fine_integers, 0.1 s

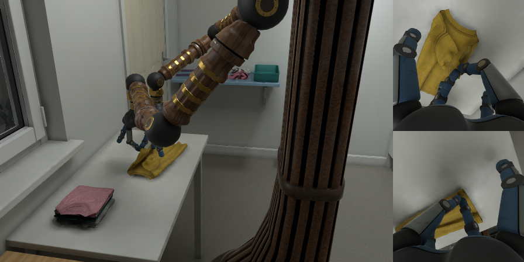R 557 -334 845, 0 0 -100, -100 -9 0, 0, tips 0 -4 181, 116 0 177, 4 10 184, -115 0 177. L 570 -105 890, 0 0 -100, 39 92 0, 0, tips 0 12 174, 116 0 177, 1 -7 172, -127 0 173. Base. Camera 85 1178 1521, 17 -91 -38, -98 -18 -1
55708,-33449,84517,23145,-21234,52,0,0,-441,18064,11563,5,17686,372,1024,18380,-11546,7,17709,56951,-10537,88971,-6311,-30744,-48,0,0,1183,17370,11556,13,17719,75,-663,17166,-12661,0,17265,0,0,0

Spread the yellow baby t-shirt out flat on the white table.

54887,-33312,84396,22968,-21422,31,0,0,2494,15977,11554,5,17693,19,-3784,14871,-11511,7,17724,56431,-10464,88603,-5850,-30876,-75,0,0,-285,16384,11583,0,17647,50,1408,15622,-12896,0,17107,9,4,3
